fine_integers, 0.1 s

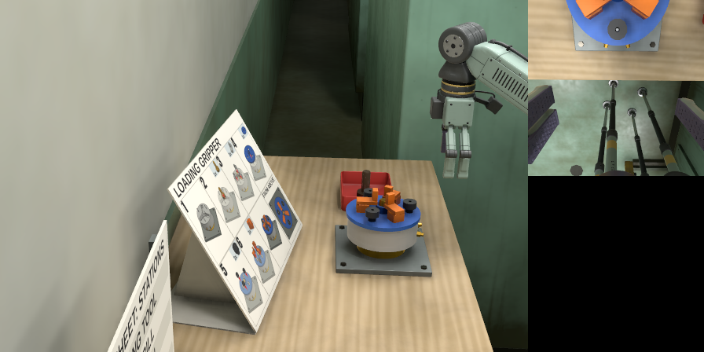R 476 243 1064, 0 0 -100, 31 -95 0, 120. Base. Camera 289 1679 1656, 34 -85 -40, -93 -38 0
47569,24305,106416,-31010,-4925,23,12000,0,0,0

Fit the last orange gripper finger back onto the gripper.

done
